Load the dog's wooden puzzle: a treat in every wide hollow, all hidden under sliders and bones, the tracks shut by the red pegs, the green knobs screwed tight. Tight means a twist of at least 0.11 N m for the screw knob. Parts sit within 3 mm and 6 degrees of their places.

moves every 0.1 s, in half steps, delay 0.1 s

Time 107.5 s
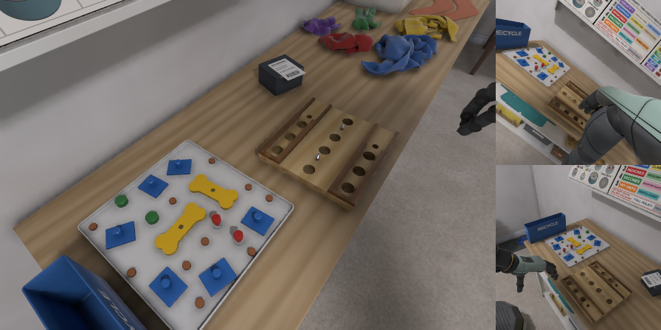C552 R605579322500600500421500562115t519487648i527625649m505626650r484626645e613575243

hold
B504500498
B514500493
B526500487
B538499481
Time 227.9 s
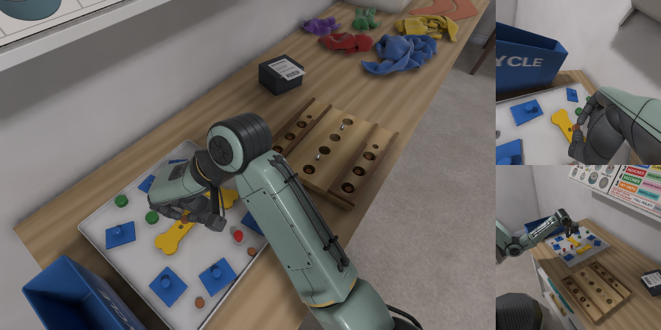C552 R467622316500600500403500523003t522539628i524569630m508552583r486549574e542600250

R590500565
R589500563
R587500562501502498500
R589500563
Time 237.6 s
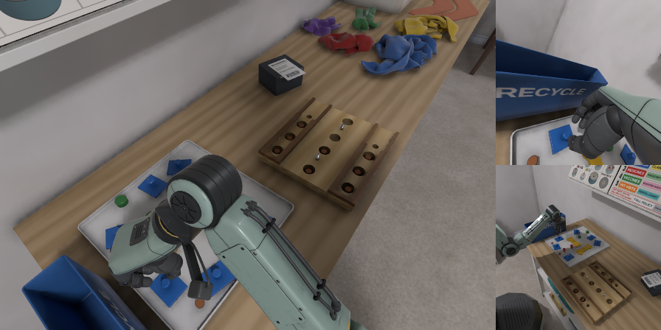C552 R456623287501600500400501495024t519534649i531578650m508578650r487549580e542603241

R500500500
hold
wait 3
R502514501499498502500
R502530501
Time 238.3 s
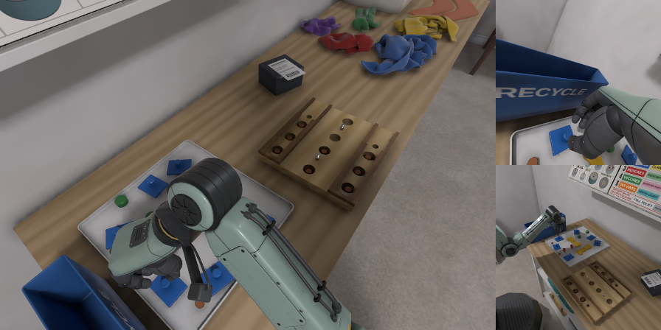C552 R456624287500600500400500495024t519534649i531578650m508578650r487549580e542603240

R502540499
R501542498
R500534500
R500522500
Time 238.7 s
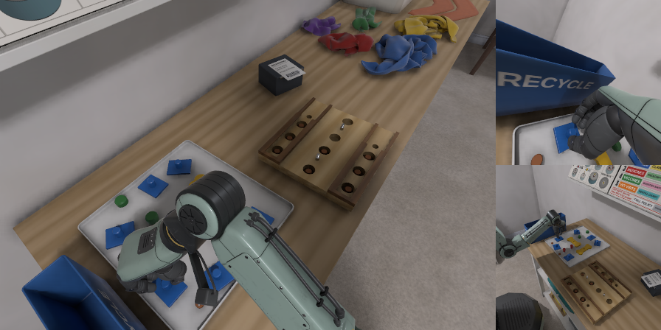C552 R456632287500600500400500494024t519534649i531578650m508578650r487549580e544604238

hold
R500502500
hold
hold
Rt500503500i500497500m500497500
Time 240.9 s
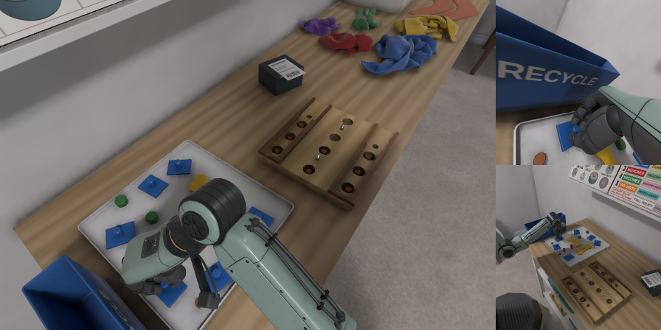C552 R456634287500600500400500494010t520541649i530571650m509570650r487549572e545605238

R511428513
R524422533498504499500t500506498r500501498
R541436556498508499500t501507498m499496499
R553460572498516499500t501508497i500496499r500501498
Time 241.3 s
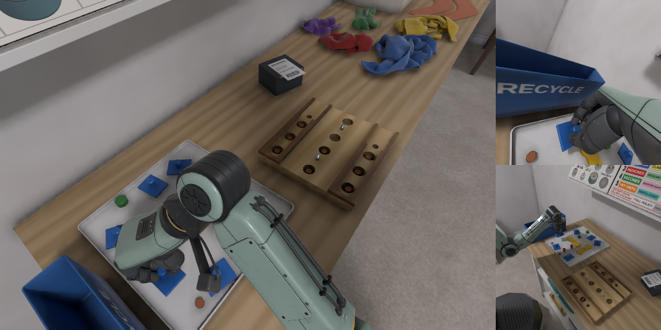C552 R459620290499600500400499495010t520541649i530571650m509570650r487550571e542603242

R559478582498526499500t501508498r500501498
R562488585498532499500m500496498
R562494585499532502500
R562500585499532502500
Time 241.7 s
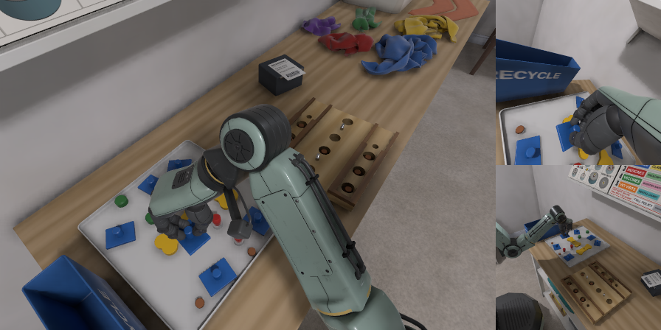C552 R471614307499600498401499513009t520542648i531571650m508569650r486551568e545602249

R564502585500534500500
R564500585500534500500
R562500585500532500500
R562502585500532500500
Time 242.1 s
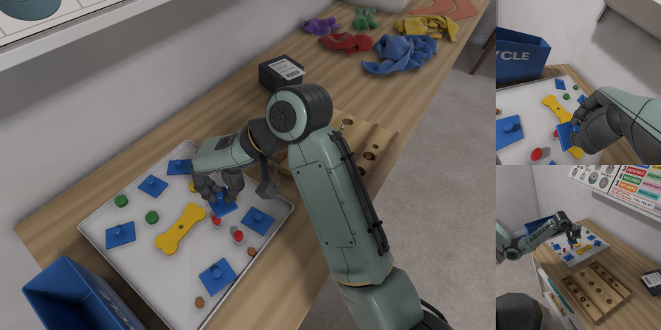C552 R485614326496600498407497537009t520542648i531571650m508569650r486551568e549601254

R562500585502534501500
R563500583501534502500
R563500583501534502500
R562500585502534501500
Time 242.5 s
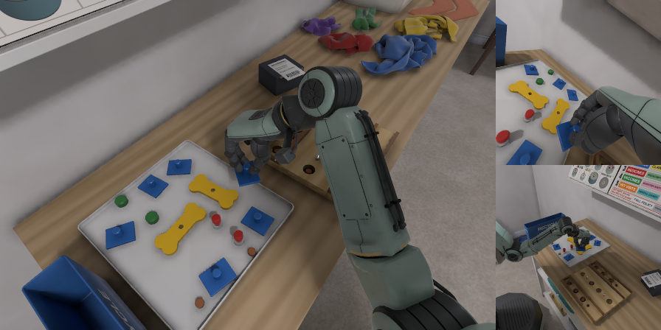C552 R499614344495600498419497559009t520542648i531571650m508569650r487551568e553599260

R560500584502532501500
R560500584502532501500
R563500583502534501500
R563500583502534501500
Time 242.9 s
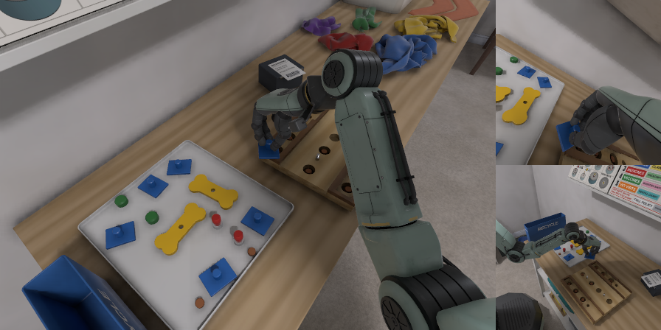C552 R513614363493600499436496577009t520542648i531571650m508569650r487551568e556595267

R563500583502534501500
R562500585502534501500
R560500584504532501500
R560500584504532501500
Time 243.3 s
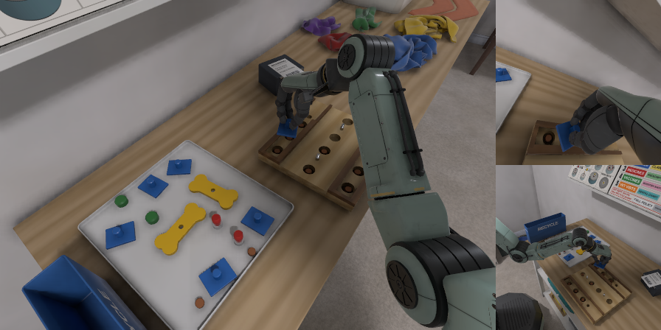C552 R527614381492600501458496591009t520542648i531571650m508569650r487551568e559590276

R561502582504534501500
R561506582504532501500
R559510582504530501500
R551516574504524499500
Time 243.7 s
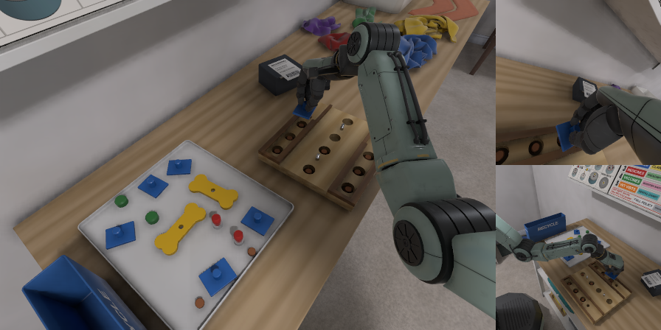C552 R541615400491600504481495598008t520542648i531571650m508569650r487551568e562582286

R540524558502514499500
R529526541502506499500
R515522523
R504516509
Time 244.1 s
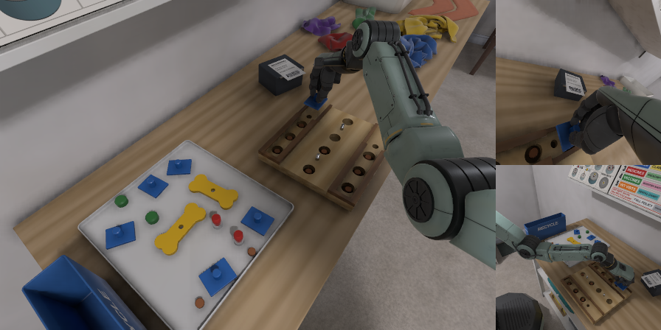C552 R551620413491599505493494600008t520542648i531571650m508569650r487551568e565573295

hold
hold
hold
hold
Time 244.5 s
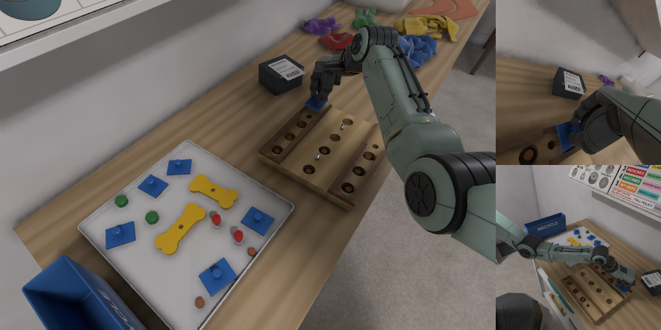C552 R551622414492599506493493600008t520542648i531571650m508569650r487551568e565572295

hold
Rt500507498i498495498m500497499
hold
hold
R501508498500504500500t501506498i499496499m500498499
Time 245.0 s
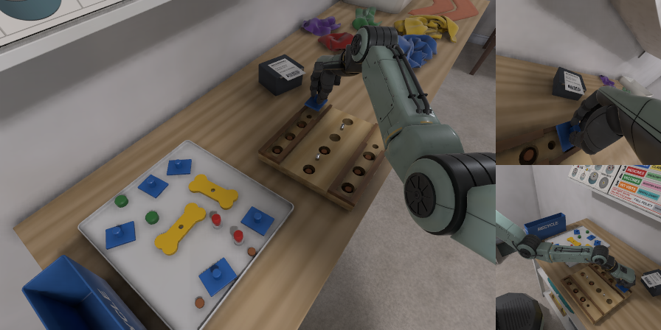C552 R551622414492599506493493600009t519542648i530571650m508569650r487551568e565572295

R499516498500506500500t500505499
R499520498500506500500r500500501
R498518499500506500500
R500514500r500500502
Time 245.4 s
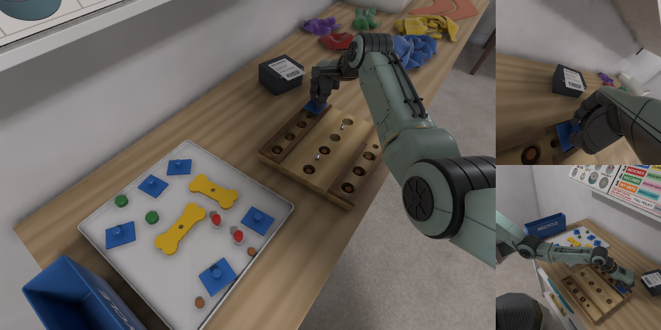C552 R551626414492599506498493600009t519542649i530571650m508569650r486551568e564573294

R500506500
R502502499
R502502499499500498500
R500506500495500495500
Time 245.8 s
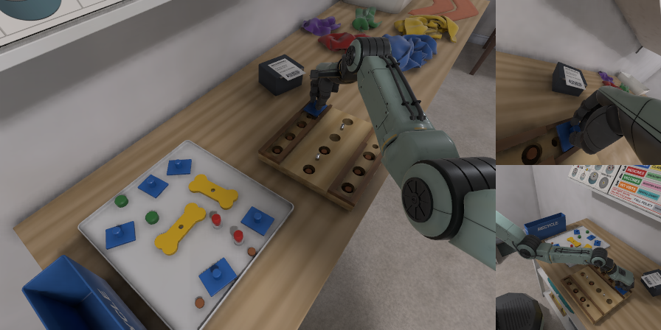C552 R552627414492600506498494600009t519542649i530571650m508569650r486551570e564573294

R495506503494500492500
R495508503492500490500
R495506503492500490500
hold
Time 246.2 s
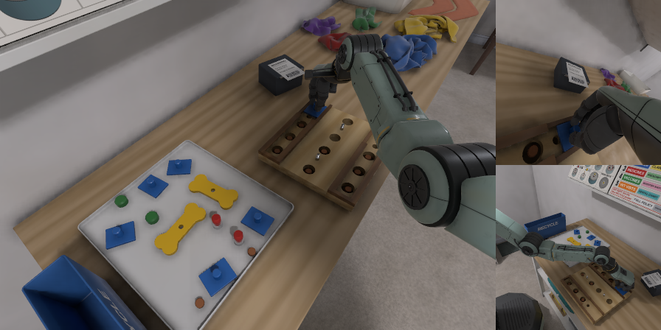C552 R551629414498600501498499600009t519542649i530571650m508569650r486551570e563570297

R498500499
hold
hold
R494502492
R486500482
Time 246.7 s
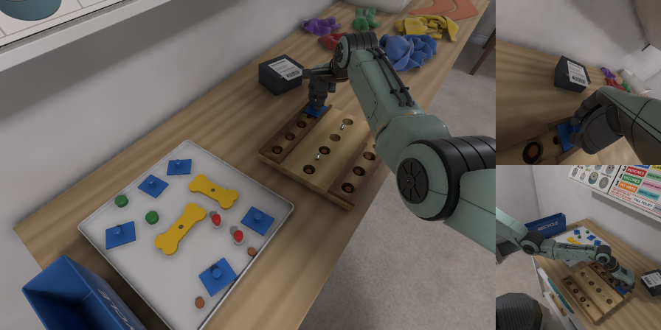C552 R551629414500600500498500600009t519542649i530571650m508569650r486551570e562568298

R473500468
R462502455t501506498
R455500445t501507498r500500499
R450500437t501508497r500500498
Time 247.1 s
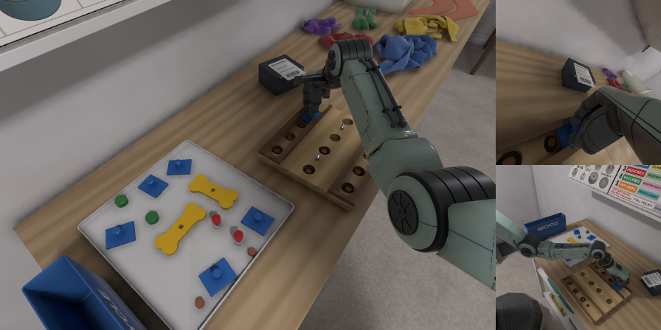C552 R544629406500600501498499600009t519542649i530571650m508569650r486551570e559576292

R449502435t501508498i500495499
R447502434
R447500436m500497499
R449500437
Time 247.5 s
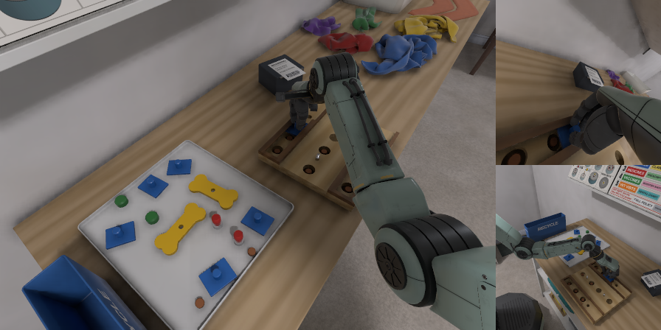C552 R533629392500600501498499600009t519542649i531570650m508569650r486551568e555586280

R450502439
R452502440
R458500447
R465500460
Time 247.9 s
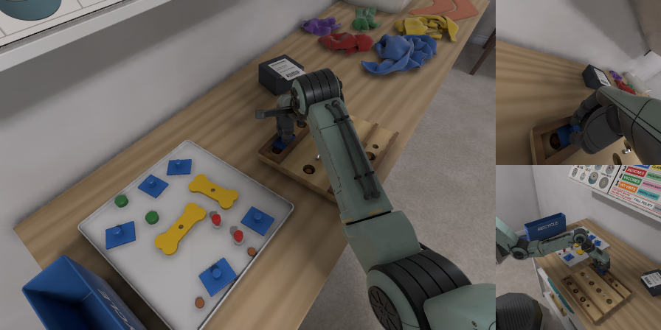C552 R522629379500600501498499600008t519542649i531570650m508569650r486551568e552593270

R476502473
R486502484
R494502492
R497500497
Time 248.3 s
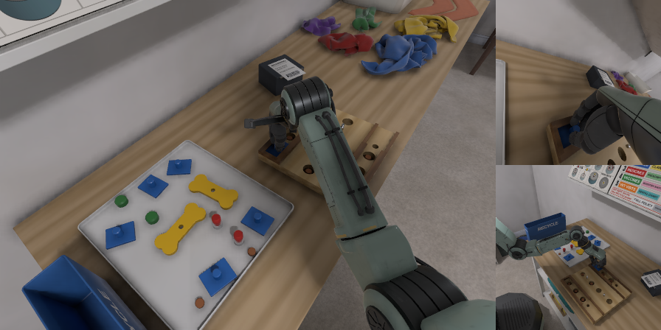C552 R518629374500600501498499600008t519542649i531570650m508569650r486551568e550595265

hold
hold
Rt501506498i499496498m500498499
Rt500502500i500499500m500499500
Rt500499500i500501500m500501500
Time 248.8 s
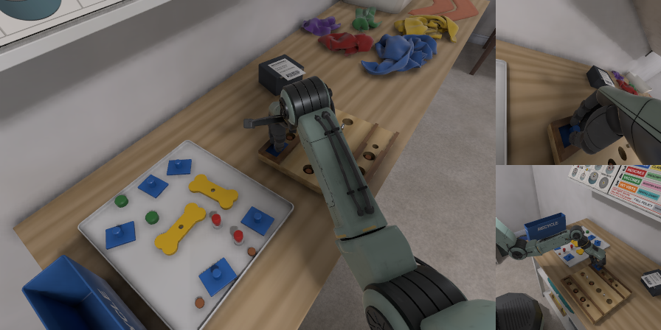C552 R518629373500600500498500600008t519542649i531570650m508569650r486551568e550596265

hold
Rt500499500i500501500m500501500
Rt500499500i500501500m500502500
Rt500497500i500503500m500504500
Rt500494500i500507500m500509500r500499503
Ri500505500m500508500r500499506
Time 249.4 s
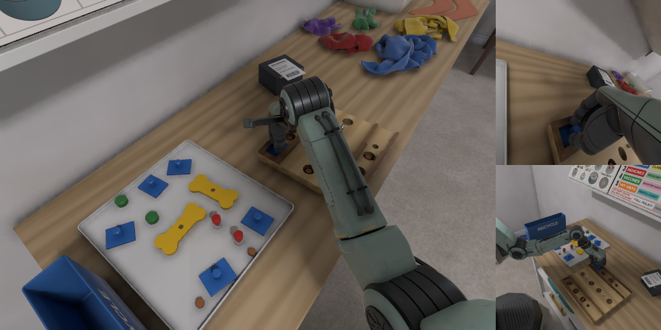C552 R518629373500600500498500600013t519539649i531573650m508572650r486551568e550595265

Rt500497500m500504500r500499506
Rr500499507
Ri499500500r500499506
Rr500499505
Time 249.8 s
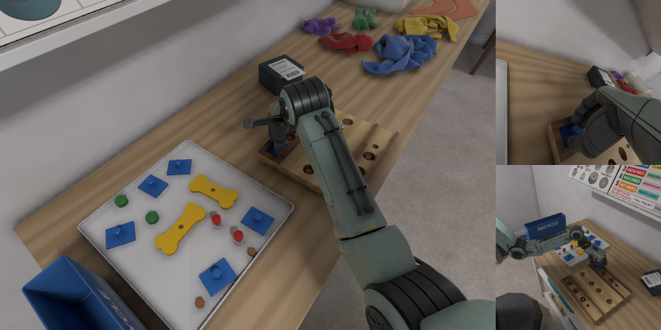C552 R518629373500600500498500600024t519535649i531578650m508578650r487550575e550595265

hold
hold
hold
R500498500
R499486498
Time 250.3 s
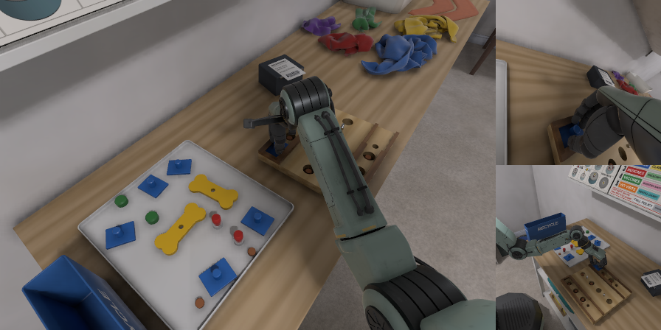C552 R518629373500600500498500600024t519535649i530578650m508578650r487549580e550595265

R498470491500498500500
R494462478500490500500
R489462462500482500500
R488470460500474500500
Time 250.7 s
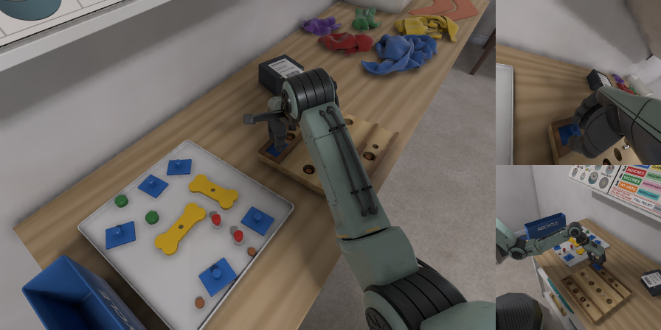C552 R517623370500600500493500600024t519535649i530578650m508578650r487549580e550596265

R487480461498468499500
R489490462498466499500
R490492460498464499500
R490494460498464501500
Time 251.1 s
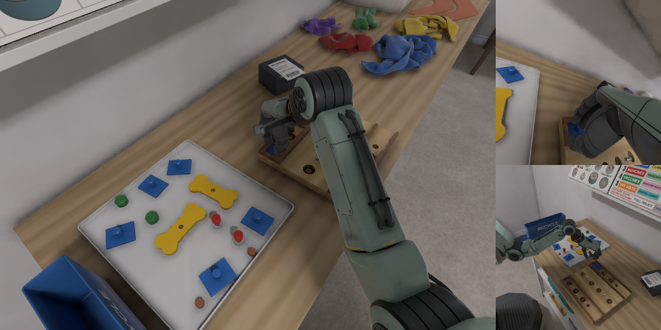C552 R514618361500600501470500595024t519535649i530578650m508578650r487549580e552598260

R490494460499464502500
R488496460500464500500
R488500460498466499500
R488500460498466501500
